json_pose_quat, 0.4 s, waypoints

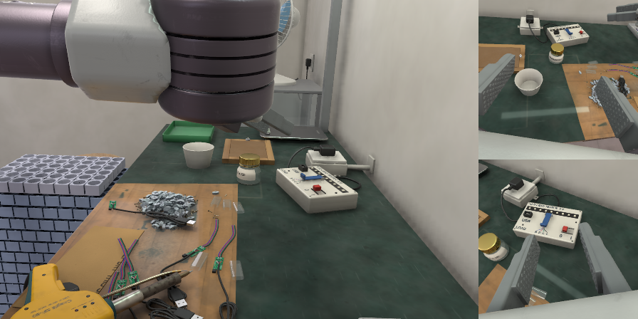R 609 -299 172, 87 -14 -48, -7 -98 16, 49. L 560 82 229, 52 -76 -38, -84 -53 -10, 104. Camera 90 -727 333, 67 67 -31, 72 -70 3
{"right": {"position": [0.609, -0.299, 0.172], "rotation": [0.088, 0.859, 0.008, 0.505], "gripper": 0.049}, "left": {"position": [0.560, 0.082, 0.229], "rotation": [0.231, 0.713, -0.428, 0.506], "gripper": 0.104}}

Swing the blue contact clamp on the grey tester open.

{"right": {"position": [0.726, -0.274, 0.080], "rotation": [0.116, 0.852, -0.210, 0.465], "gripper": 0.032}, "left": {"position": [0.559, 0.082, 0.228], "rotation": [0.231, 0.712, -0.429, 0.505]}}
